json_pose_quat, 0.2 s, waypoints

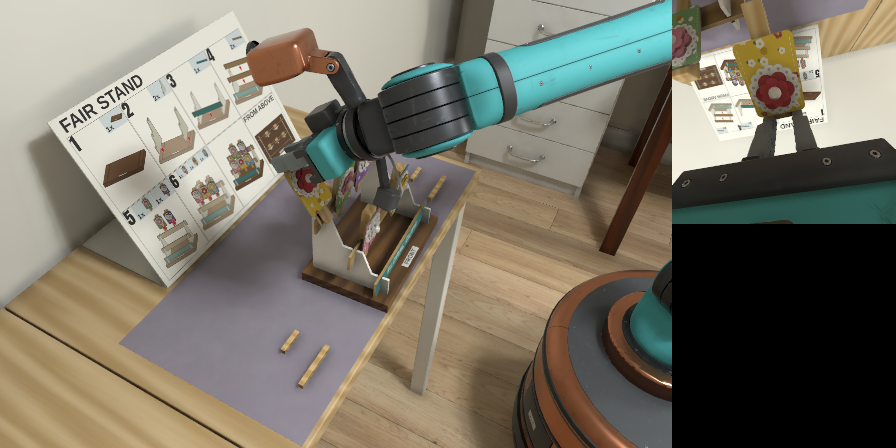R 560 616 253, 80 16 -58, -21 98 -1, 21. Base. Camera 99 1033 720, 48 -54 -69, -74 -67 0
{"arm": {"position": [0.560, 0.616, 0.253], "rotation": [0.454, -0.098, 0.884, 0.042], "gripper": 0.021}, "base": [0.000, 0.000, 0.000]}

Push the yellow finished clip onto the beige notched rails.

{"arm": {"position": [0.530, 0.543, 0.279], "rotation": [0.595, -0.099, 0.794, 0.071], "gripper": 0.000}}
